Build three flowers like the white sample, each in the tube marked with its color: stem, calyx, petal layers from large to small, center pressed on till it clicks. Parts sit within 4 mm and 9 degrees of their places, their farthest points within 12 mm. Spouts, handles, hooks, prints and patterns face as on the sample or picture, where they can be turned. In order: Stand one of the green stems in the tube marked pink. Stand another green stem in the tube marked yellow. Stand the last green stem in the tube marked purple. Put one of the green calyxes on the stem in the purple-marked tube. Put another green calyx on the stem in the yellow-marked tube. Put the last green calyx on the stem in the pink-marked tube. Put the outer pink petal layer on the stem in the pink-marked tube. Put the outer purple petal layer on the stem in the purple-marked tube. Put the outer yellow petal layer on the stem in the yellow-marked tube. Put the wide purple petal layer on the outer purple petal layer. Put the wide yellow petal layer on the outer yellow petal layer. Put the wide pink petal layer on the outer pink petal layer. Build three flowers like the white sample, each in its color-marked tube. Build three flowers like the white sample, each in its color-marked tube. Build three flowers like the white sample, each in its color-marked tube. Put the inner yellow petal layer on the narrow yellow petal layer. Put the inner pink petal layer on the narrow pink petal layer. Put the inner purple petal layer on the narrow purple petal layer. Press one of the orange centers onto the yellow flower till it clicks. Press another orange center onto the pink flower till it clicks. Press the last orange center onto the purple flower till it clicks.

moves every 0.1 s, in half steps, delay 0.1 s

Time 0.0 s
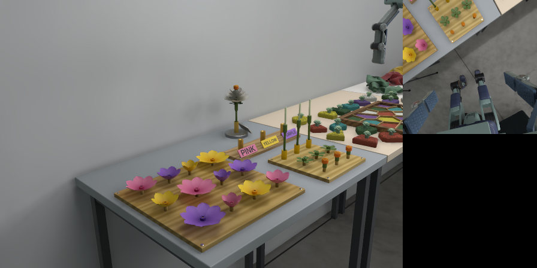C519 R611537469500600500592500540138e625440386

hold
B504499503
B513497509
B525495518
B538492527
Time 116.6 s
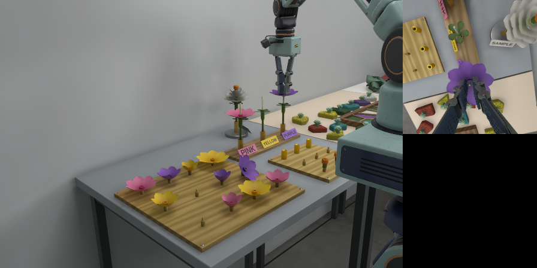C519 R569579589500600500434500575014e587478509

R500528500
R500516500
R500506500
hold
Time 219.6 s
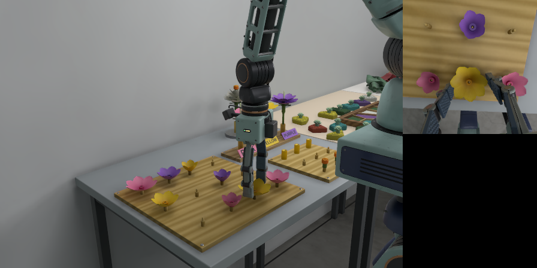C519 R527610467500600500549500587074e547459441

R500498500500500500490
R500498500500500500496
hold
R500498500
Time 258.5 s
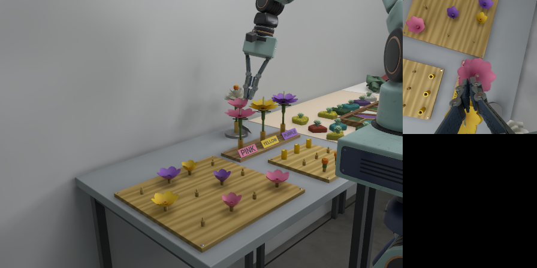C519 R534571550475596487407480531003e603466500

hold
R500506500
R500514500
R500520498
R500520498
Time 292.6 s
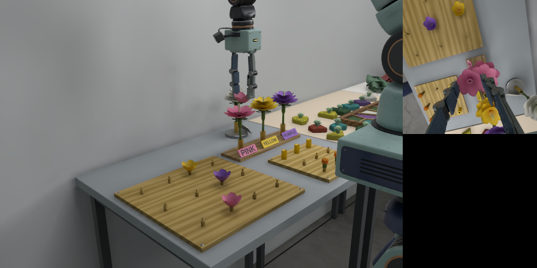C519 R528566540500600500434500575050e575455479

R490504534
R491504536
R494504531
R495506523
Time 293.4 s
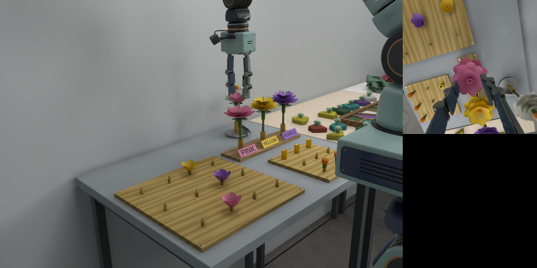C519 R525570549500600500434500575050e572461486

R502526502
R504530501
R504524501
R504516501
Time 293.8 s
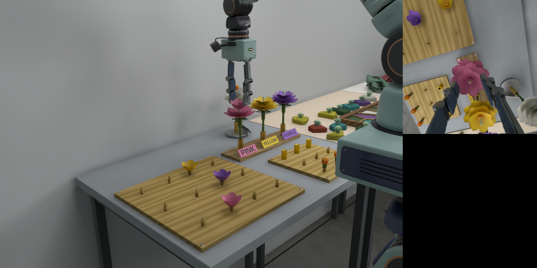C519 R525575550500600500434500575050e571463487

R502508500
hold
hold
hold
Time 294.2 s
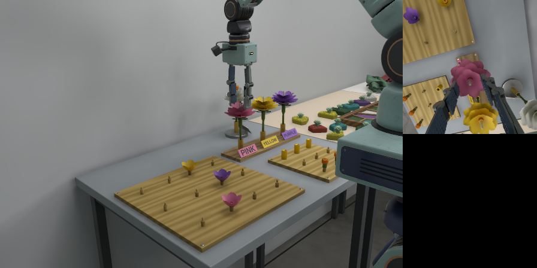C519 R526577550500600500434500575050e571463488

R500500500500500500509
hold
hold
hold
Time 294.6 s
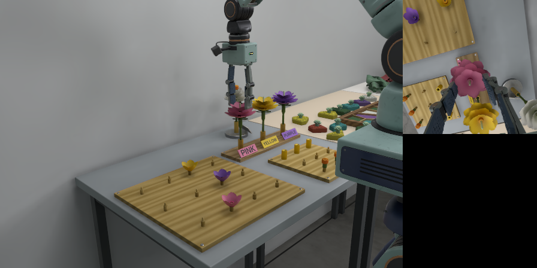C519 R526577550500600500434500575059e571463488

R500496500
R500492500
R500478500
R500464500
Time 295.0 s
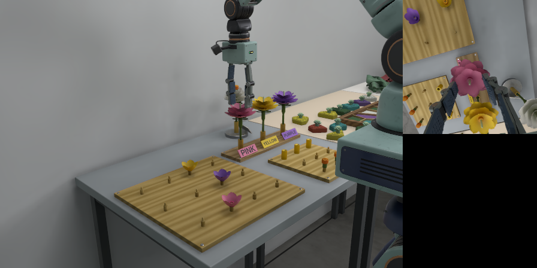C519 R526574550500600500434500575059e571462487

R486466488
R463486463500502500500
R444512443500506500500
R439534436500508500500
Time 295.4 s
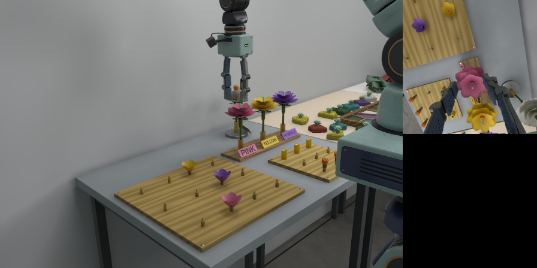C519 R521571544500600500435500576059e571461484

R437546436500510500500
R439552436500512500500
R439556438500512500500
R441556439500512500500
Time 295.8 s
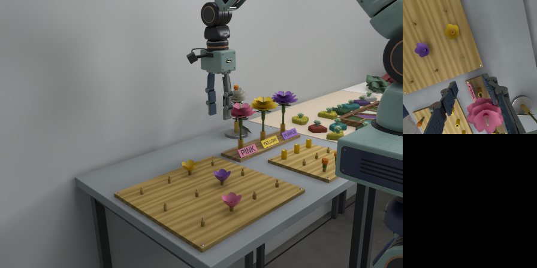C519 R505582528500600500442500582059e560464480

R443556439500510500500
R444556441500510502500e449526481
R444558443500510502500
R446558445500510502500
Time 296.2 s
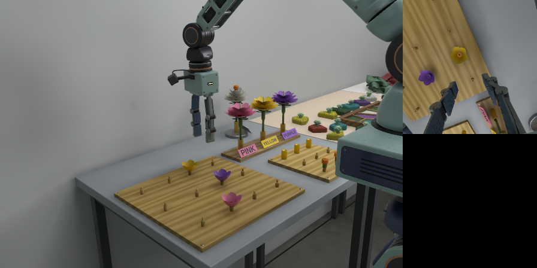C519 R493595515500600500449500586059e549470476

R455550452500508500500
R467534466500504500500
R481520480
R493508493
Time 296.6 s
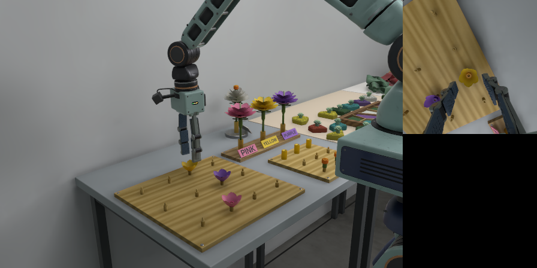C519 R485603507501600500452500588059e542475474

R500502500
hold
hold
R500506498500502500500
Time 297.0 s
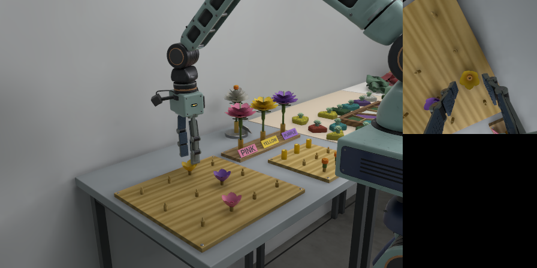C519 R485604507500600500452500588059e542476474

R499514496500504500500
R500520498
R500520500
R500512500
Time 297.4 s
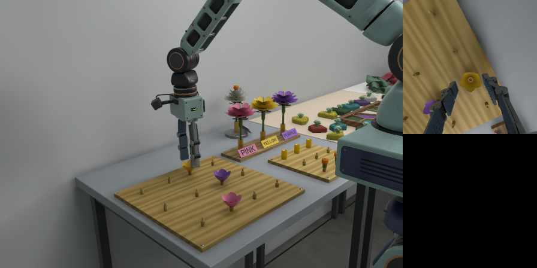C519 R485608507500600500454500589059e540478474

hold
hold
R500500500500500500484
hold
hold
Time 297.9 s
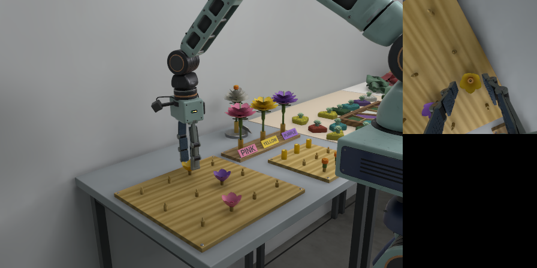C519 R485608506500600500454500589055e540478474

hold
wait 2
R500500500500500500496
R500496500
R500488500
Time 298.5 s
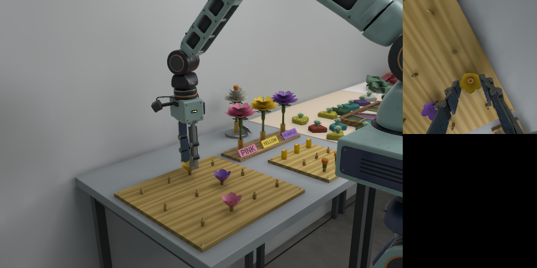C519 R485608506500600500454500589045e540478474

R500474500
R500464500
R500472500
hold
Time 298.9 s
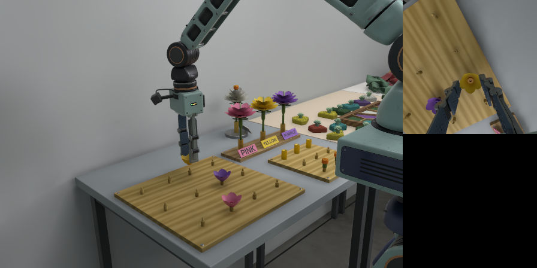C519 R485602507500600500454500589045e542475473

hold
hold
R512494513
R528486528500498500500
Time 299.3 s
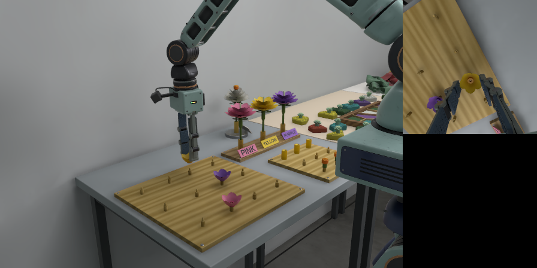C519 R485602507500600500454500589045e542474473

R545468546498490500500
R556450557498484500500
R561436560500482500500
R560428558500480500500
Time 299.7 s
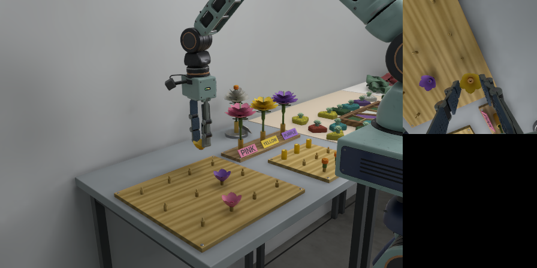C519 R496593517500600500447500585045e550469477

R558426557500478500500
R558428559500478498500
R561430560500478498500
R563436564500480500500
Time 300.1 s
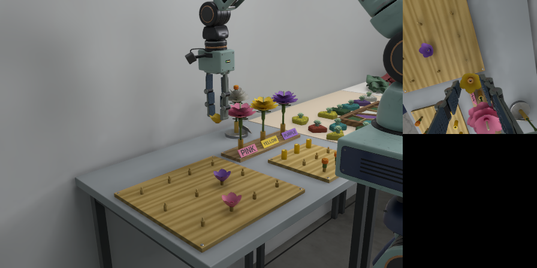C519 R510575532500600500432500573045e566460480

R566448568500480500500
R570458571498478498500
R573472573500480498500
R575482577500480500500e528506524
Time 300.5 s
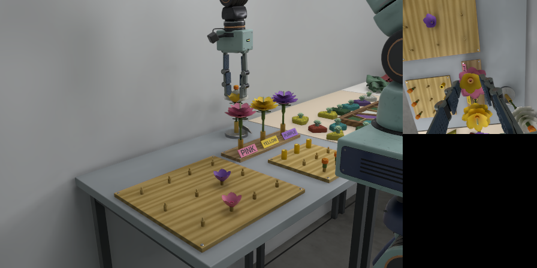C519 R524566546500600500422500563045e573459483

R573494575500480500500
R570504571500482500500
R556508555
R539508537502496500500
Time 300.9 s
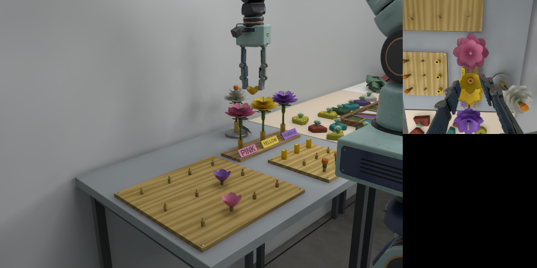C519 R540565562500600499414500551045e579461490

R517504518
R503502506
hold
hold
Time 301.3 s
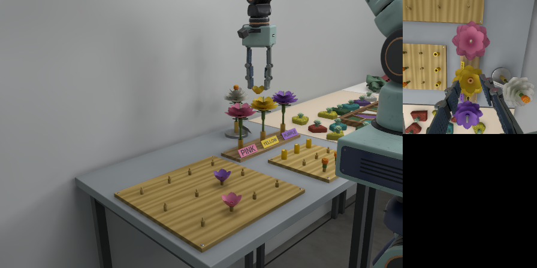C519 R543566565500600500414500551045e581463493

R511502507
R522504513
R526508515
R520510513
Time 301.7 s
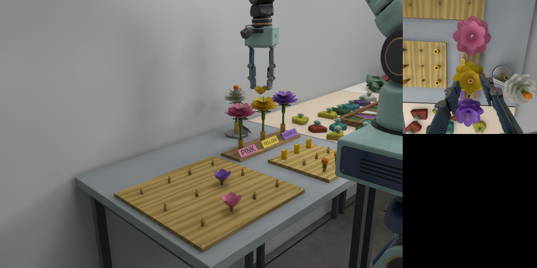C519 R547567568500600500414500551045e582464494

R511512509
R505514503
R500516500
R500520500
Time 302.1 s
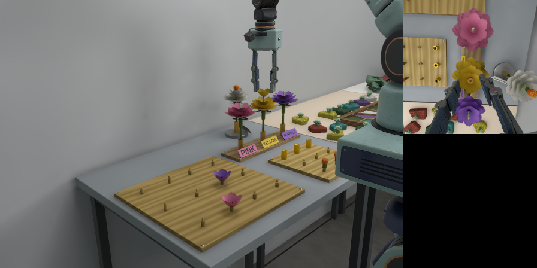C519 R548570569500600500414500551045e583465496

R498524500
R498526500
R498516500
hold
